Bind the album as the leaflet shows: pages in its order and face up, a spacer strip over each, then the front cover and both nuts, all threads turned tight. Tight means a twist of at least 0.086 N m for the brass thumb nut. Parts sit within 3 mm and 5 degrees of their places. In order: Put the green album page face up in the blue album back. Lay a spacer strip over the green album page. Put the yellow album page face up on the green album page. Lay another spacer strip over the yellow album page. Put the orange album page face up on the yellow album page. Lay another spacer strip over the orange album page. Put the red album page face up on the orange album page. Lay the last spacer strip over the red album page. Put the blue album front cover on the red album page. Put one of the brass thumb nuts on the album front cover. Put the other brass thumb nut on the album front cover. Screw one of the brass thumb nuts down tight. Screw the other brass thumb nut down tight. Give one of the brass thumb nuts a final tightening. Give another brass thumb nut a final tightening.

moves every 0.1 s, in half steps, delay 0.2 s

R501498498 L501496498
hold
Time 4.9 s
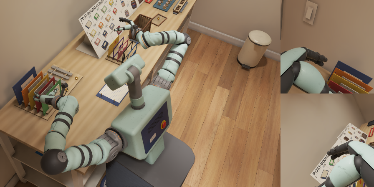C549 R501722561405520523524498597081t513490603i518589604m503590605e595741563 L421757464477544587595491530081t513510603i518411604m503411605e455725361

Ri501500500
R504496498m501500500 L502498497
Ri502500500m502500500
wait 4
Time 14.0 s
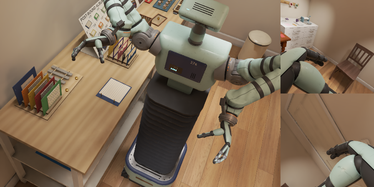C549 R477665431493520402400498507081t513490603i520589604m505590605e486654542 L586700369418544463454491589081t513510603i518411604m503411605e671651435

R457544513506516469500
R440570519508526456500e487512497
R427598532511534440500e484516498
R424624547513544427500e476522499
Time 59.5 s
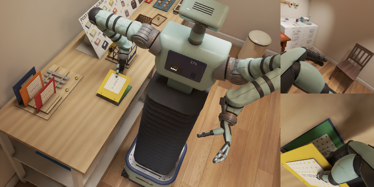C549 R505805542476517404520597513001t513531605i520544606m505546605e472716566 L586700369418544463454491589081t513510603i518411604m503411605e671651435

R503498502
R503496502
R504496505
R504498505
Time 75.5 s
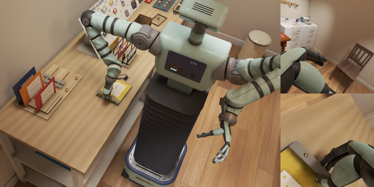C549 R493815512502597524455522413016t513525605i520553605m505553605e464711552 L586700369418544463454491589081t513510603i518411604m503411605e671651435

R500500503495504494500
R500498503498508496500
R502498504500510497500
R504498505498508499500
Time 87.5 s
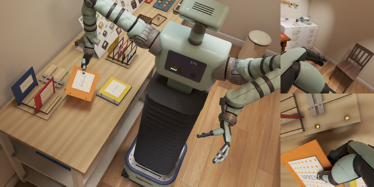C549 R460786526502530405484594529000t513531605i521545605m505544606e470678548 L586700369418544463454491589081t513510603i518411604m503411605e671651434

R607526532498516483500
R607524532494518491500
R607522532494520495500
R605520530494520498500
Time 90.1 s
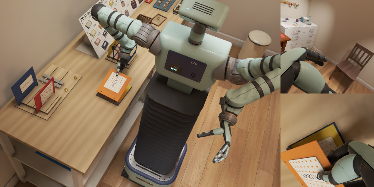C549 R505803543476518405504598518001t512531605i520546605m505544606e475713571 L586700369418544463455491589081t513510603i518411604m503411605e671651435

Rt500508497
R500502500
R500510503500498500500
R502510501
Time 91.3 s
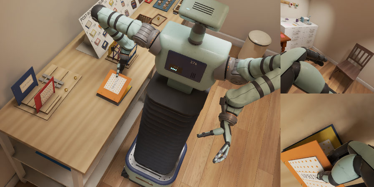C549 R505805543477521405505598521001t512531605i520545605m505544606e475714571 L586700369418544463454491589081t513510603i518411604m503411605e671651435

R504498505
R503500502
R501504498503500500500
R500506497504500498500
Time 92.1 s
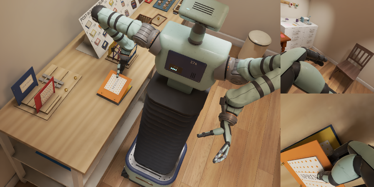C549 R505807544477524406507597523001t512531605i520545605m505544606e475715571 L586700369418544463454491589081t513510603i518411604m503411605e671651435

R500506500509500494500
R502514501517500491500
R503520502520500490500
R503524502519500492500
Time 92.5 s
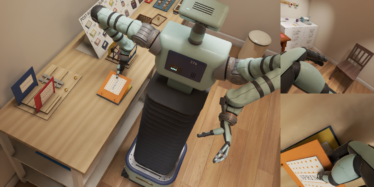C549 R505809544478529407509596528001t512531605i520545605m505544606e475714570 L586700369418544462454491589081t513510603i518411604m503411605e671651435

R505524504516500492500
R504520505516500492500t500506498i500498499m500496498
R502512504t500502500i500499500m500498499
Rt500499500i500501500m500500499
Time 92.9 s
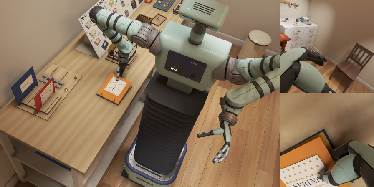C549 R506816545481544412516590541001t512532604i520546605m506545606e473715568 L586700369418544463454491589081t513510603i518411604m503411605e671651435

Rt500498500m500501500
Rt500498500i500502500m499501500
Rt500497500i500503500m500502500
Rt500495500i500505500m500506499
Rt501496500m500506499
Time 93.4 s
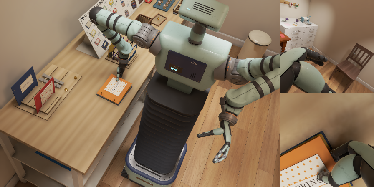C549 R506816546481545413517589542005t512530604i520548605m506547607e473715568 L586700369418544463454491589081t513510603i518411604m503411605e671651435

Rt501498500m500506499
hold
Rm500505500
Rm500505501
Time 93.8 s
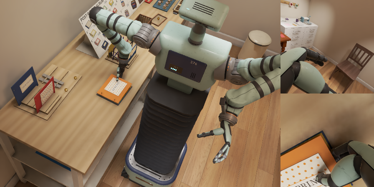C549 R506816545481545413517589543012t513526604i520552605m505550605e473715568 L586700369418544463454491589081t513510603i518411604m503411605e671651435

Rm500506501
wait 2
R508498516513500493500m500507502
R517498531528500486500
R519496535533500483500m500506502
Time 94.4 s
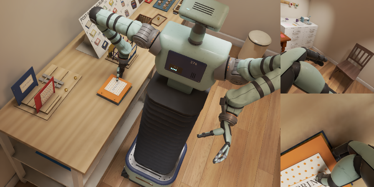C549 R506816546482547414518588544012t513526604i520552605m505551604e473715568 L586700369418544463454491589081t513510603i518411604m503411605e671651435

R517488531533500483500m500502501
R509462517521500489500m500497500
R499438504507498498500t500496500i500503500m500499500
R471430495498492503500t500494500i500506500m500502499
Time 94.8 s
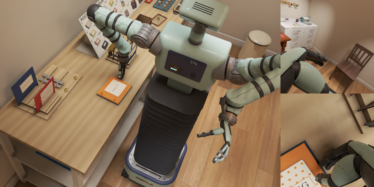C549 R510813553489568428528572564015t513526604i520552605m505556606e470706563 L586700369418544462454491589081t513510603i518411604m503411605e671651435

R442434491494480508500t500497500i500503500m500501500
R424450497492458517500t500496500i500504500m500503500
R415468503492438524500
R412478503491432528500
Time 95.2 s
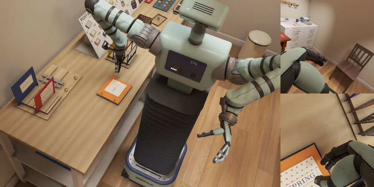C549 R501801553495566425517574565022t513522605i520556605m505557605e469693558 L586700369418544462454491589081t513510603i518411604m503411605e671651435

R413482502491430528500
R413490499492430530500t500499500
R412496493494430531500
R411500487494430531500
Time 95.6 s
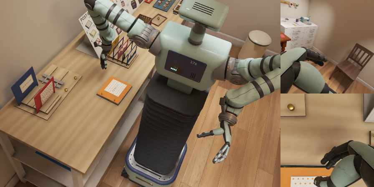C549 R480797553525564427462575553026t513520604i520559605m505559606e470683552 L586700369418544463454491589081t513510603i518411604m503411605e671651435

R411504485495430529500
R411510482496430532500
R409512481496432532500
R409512478496432532500
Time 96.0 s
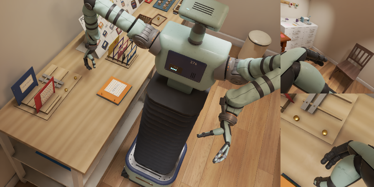C549 R463798552544569442428566524026t512520604i520559605m505559606e469684552 L586700369418544463455491589081t513510603i518411604m503411605e671651435

R413514479497434533500
R416512478498436536500
R420510479498436536500
R425510480498436539500
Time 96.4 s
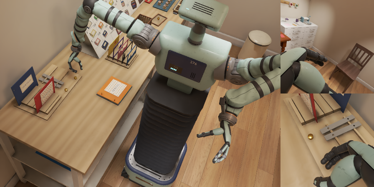C549 R443803548551579466414546479026t512520604i520559605m505559606e468691554 L586700369418544463455491589081t513510603i518411604m503411605e671651435

R429510481498438542500
R437508484500442543500
R443506486499444544500
R446504489498448546500
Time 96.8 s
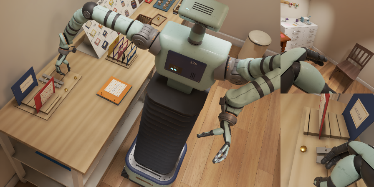C549 R425806545536592488425521438026t512520604i520559605m505559606e467701556 L586700369418544463455491589081t513510603i518411604m503411605e671651435

R450504489499452544500
R460504492499460537500
R471502495498470529500
R484500498499484517500
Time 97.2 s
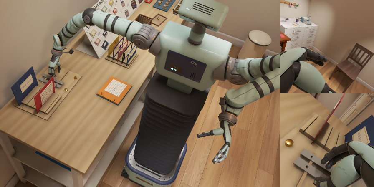C549 R412808543508600496452500412026t512520604i520559605m505559606e466710557 L586700369418544463455491589081t513510603i518411604m503411605e671651435

hold
hold
hold
hold
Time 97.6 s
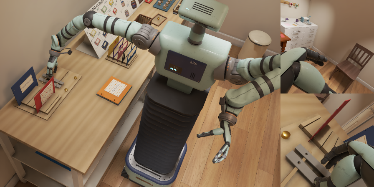C549 R409808542498600496461496408026t512520604i520559605m505559606e467715557 L586700369418544463454491589081t513510603i518411604m503411605e671651435

hold
R504496501
hold
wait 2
R496514499498504499500
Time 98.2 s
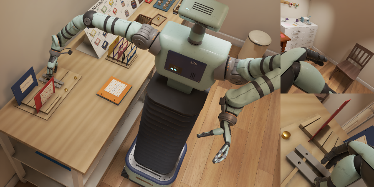C549 R409808542498600496461496408026t512520604i520559605m505559606e467714557 L586700369418544463454491589081t513510603i518411604m503411605e671651435

R490532497498508499500
R491534498
R496530499
R501524498
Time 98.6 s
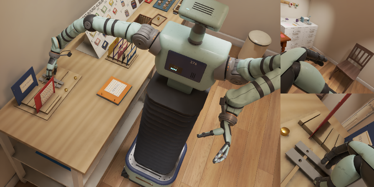C549 R407813542499600495458495409026t512520604i520559605m505559606e467720556 L586700369418544463454491589081t513510603i518411604m503411605e671651435

R503516500
R503508500
hold
hold
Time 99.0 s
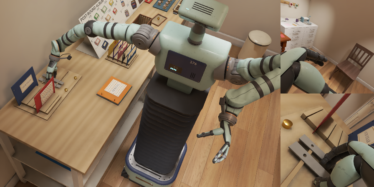C549 R407818542498600495458495409026t512520604i520559605m505559606e468728554 L586700369418544463454491589081t513510603i518411604m503411605e671651435

Rm500501500
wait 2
R502498501t500503500i500497500m500497500
Rt500505500i500495500m500495500
Rt500505500i500495500m500495500
Rt500505500i500494500m500495500
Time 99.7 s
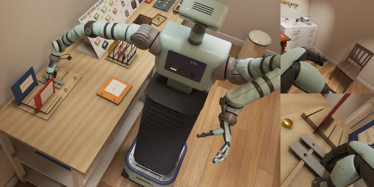C549 R407819542498600495458495409026t513520604i520558605m505559605e468729554 L586700369418544463454491589081t513510603i518411604m503411605e671651435

Rt500502500i500494500m500495500
Ri499499500m500499500
Rt501506499i499498499m500498499
Rt501511497i499497498m500497498
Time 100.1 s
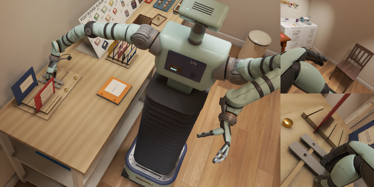C549 R407819542498600495458495409017t512523605i521553606m505553606e468729554 L586700369418544463454491589081t513510603i518411604m503411605e671651435

Rt501511497i499496498m500496498
R503486500t501511497i499494499m500495498
R503474500m500494498
R503460500
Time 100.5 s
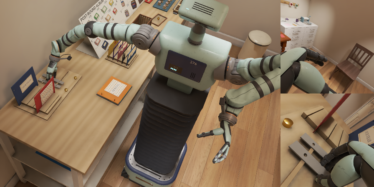C549 R407819542498600496458495409016t513525605i520553605m505553605e468729554 L586700369418544463454491589081t513510603i518411604m503411605e671651435

R504450501i499494498
R503464500
hold
hold
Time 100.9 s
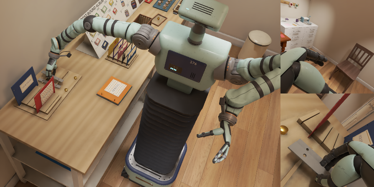C549 R407812542498600496458495409016t513525605i520553606m506553605e467719556 L586700369418544463454491589081t513510603i518411604m503411605e671651435

hold
R498462506
R498428506503500500500
R530422488511498496500
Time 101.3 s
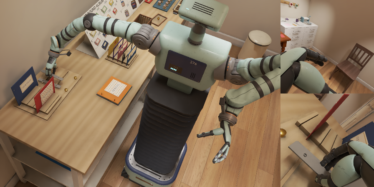C549 R407810542498600496458495409016t513525605i520553606m506553605e467718556 L586700369418544463454491589081t513510603i518411604m503411605e671651435

R568430467519496495500
R596448453526492492500
R612468442527492491500
R616484438527492491500
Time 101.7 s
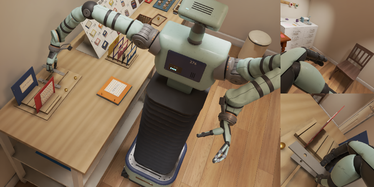C549 R415794538500600506459506409016t513525605i520553606m506553605e467689552 L586700369418544462454491589081t513510603i518411604m503411605e671651435

R616496440524492491500
R618504442522494491500
R617512443520496493500
R615522449514500495500
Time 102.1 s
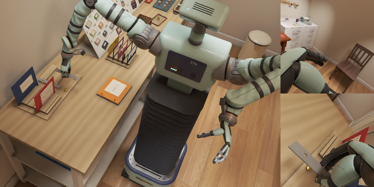C549 R437792526505597524465524410016t513525605i520553606m506553605e470678547 L586700368418544463454491589081t513510603i518411604m503411605e671651434

R612528455508504496500
R608536462502506497500
R602544469498510499500
R595548475492514501500
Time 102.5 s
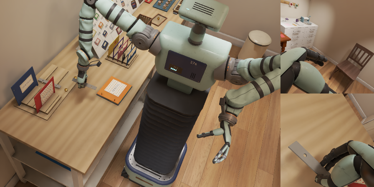C549 R461797515508593535465535413016t513525605i520553606m506553605e469681549 L586700369418544463454491589081t513510603i518411604m503411605e671651435

R587548478489516501500e483588509
R575540482489514501500e492588514
R557528488492512501500
R532514494
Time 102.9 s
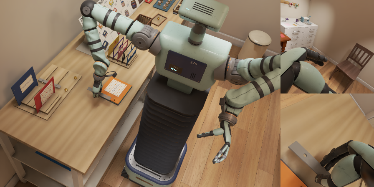C549 R482808508511595530457531415016t513525605i520553606m506553605e465698551 L586700369418544463454491589081t513510603i518411604m503411605e671651435

hold
hold
hold
hold
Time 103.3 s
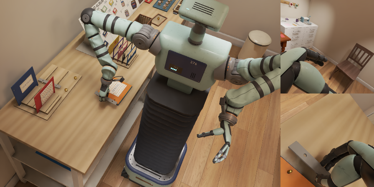C549 R490812506512596526453528417016t513525605i520553606m506553605e465708553 L586700369418544463454491589081t513510603i518411604m503411605e671651435

hold
R500498503
hold
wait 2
R509496514496498505500
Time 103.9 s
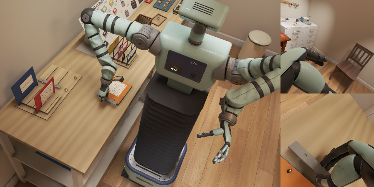C549 R490813506512596526453528417016t513525605i520553606m506553605e465708553 L586700369418544463454491589081t513510603i518411604m503411605e671651435

R515496529494498508500
R517500531496498509500
R516504525497496508500
R509506514
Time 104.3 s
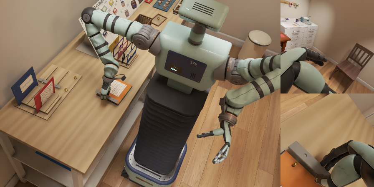C549 R492813511507597523452523415016t513525605i520553606m506553605e466708555 L586700369418544463455491589081t513510603i518411604m503411605e671651435

R504508505
R503504502500498500500
R503500502
R504498505499496502500
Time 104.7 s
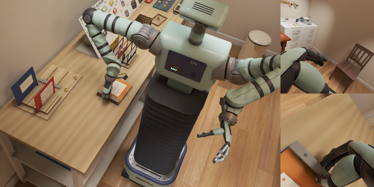C549 R493815512505597522454522414016t513525605i520553606m506553605e466710556 L586700369418544463454491589081t513510603i518411604m503411605e671651435

R504498505
R502500501502498504500
R501500496504498505500
Rt499511497i500495499m499495498
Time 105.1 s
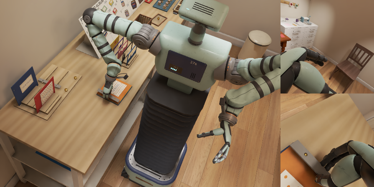C549 R493815513503597522455521413016t513525605i520553606m506553605e466710557 L586700369418544463454491589081t513510603i518411604m503411605e671651435

hold
hold
R500500500497498498500
R499502502494498495500
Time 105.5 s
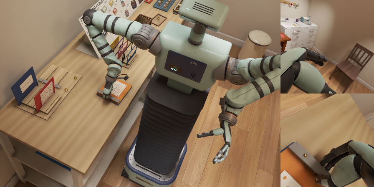C549 R493815513502597523455522413016t512525605i520553606m505553605e466712557 L586700369418544463454491589081t513510603i518411604m503411605e671651435

R500500503494502495500
R502500504497508498500
R504498505498510499500
R504498505498508499500
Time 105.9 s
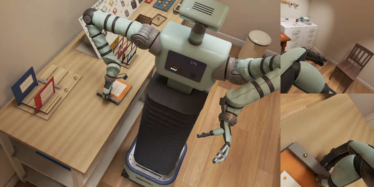C549 R493816513505598520455520413016t512525604i521553606m505553605e467711557 L586700369418544463454491589081t513510603i518411604m503411605e671651435

R502500501498502499500
R500500500498494496500t502510497
R500498500
hold
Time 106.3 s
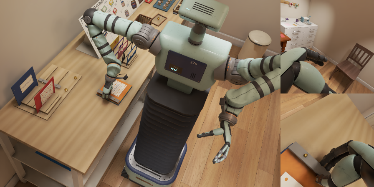C549 R493816513507598518454519414016t512525604i521553606m505553605e467711558 L586700369418544463454491589081t513510603i518411604m503411605e671651435

hold
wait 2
R501496498
hold
hold
